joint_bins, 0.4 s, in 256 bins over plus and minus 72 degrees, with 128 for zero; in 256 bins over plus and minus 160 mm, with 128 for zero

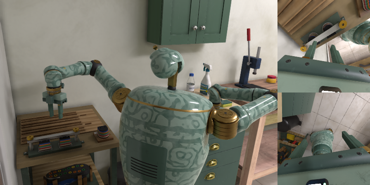R joints 115 37 -102 118 -112 98 -130, 432 -129 936, 0 0 -100, 0 -100 0, 110. L joints 137 57 47 117 -76 -111 -137, -87 533 1044, -1 0 -100, 15 -99 0, 44. Torso joints 250. Base. Camera -859 -369 1564, 83 46 -33, 49 -87 2

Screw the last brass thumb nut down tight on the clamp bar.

done
